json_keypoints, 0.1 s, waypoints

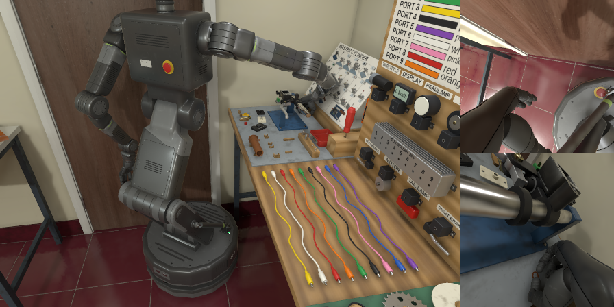R 503 -413 822, 12 -2 -99, 23 97 0, 2, tips 18 34 106, 18 58 107, 6 43 68, -10 40 61, -21 39 55. L -70 258 531, -11 -55 -83, 5 -84 54, 96, tips 15 12 123, 21 -106 124, 4 -106 125, -13 -107 122, -28 -104 102. Base. Camera -917 -742 1484, 74 40 -54, 47 -88 0
{"right": {"points": [488.5, -410.3, 941.4, 500.5, -423.9, 822.3, 505.5, -402.5, 822.3], "thumb": [17.8, 33.6, 106.3], "index": [18.4, 57.8, 107.4], "middle": [6.4, 43.5, 68.1], "ring": [-9.9, 40.2, 60.6], "little": [-21.2, 39.3, 54.8]}, "left": {"points": [-57.4, 323.2, 630.9, -67.4, 209.0, 562.9, -73.4, 306.1, 499.7], "thumb": [15.1, 12.0, 123.1], "index": [21.1, -105.7, 124.2], "middle": [4.0, -106.2, 125.3], "ring": [-12.5, -106.9, 121.6], "little": [-28.1, -104.4, 102.2]}, "base": [0.0, 0.0, 0.000]}

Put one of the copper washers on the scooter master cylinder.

{"right": {"points": [488.0, -410.4, 962.8, 499.9, -424.2, 843.7, 504.5, -404.2, 843.6], "thumb": [18.7, 37.6, 104.3], "index": [18.5, 54.2, 106.1], "middle": [6.4, 44.5, 65.2], "ring": [-9.8, 41.2, 57.8], "little": [-20.9, 39.6, 53.4]}, "left": {"points": [-58.4, 322.8, 631.3, -67.6, 208.6, 563.1, -72.9, 305.7, 499.9]}, "base": [0.1, 0.0, 0.000]}
